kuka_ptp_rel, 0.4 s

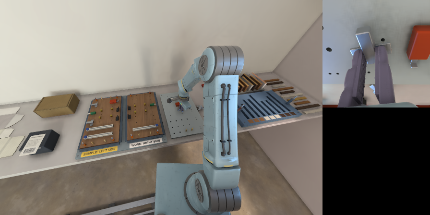R joints -5 37 3 109 -14 40 64, 544 59 49, 0 0 -100, 90 43 0, 12. Torso joints 488. Base. Head 2 49. Camera 18 186 656, 65 2 -76, 3 -100 0

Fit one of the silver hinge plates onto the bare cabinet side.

PTP_REL {A1 2.06, A2 -1.01, A3 8.95, A4 -0.05, A5 -9.03, A6 2.55, A7 -22.34}
GRIP(0.0)
